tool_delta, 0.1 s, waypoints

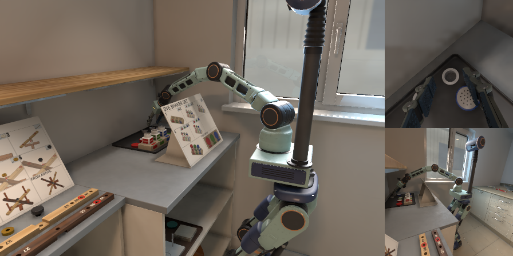R -240 474 1740, -38 76 53, 81 0 59, 53. Base. Camera 534, 0 28 96, 100 -1 0

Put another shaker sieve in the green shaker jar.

R499499512500500500500 B500500500
